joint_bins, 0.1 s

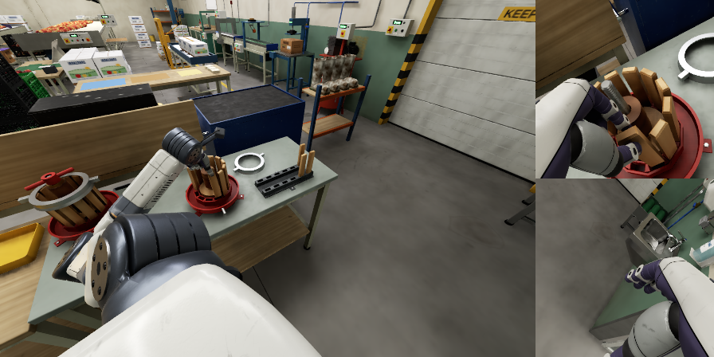R joints 112 67 -60 90 -96 106 -159, 491 -426 548, 0 0 -100, 100 0 0, 96, tips 15 -12 123, 21 106 124, 4 106 125, -13 107 122, -28 104 102. L joints -38 41 62 130 34 -96 69, 280 599 206, 24 -4 -97, -17 -99 0, 1, tips 17 -34 124, 18 -56 125, 7 -45 63, -10 -43 56, -22 -42 51. Torso joints 732. Head 50 43. Camera 104 63 649, 48 56 -68, 76 -65 0

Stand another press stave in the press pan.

128 128 128 128 128 128 128 255 128 128 128 128 128 128 128 128 128 128 128 128 128 128 128 127 127 128 129 128 129 127 0 128 128 128 128 128 128 128 128 128 128 128 128 128 128 128 128 128 128
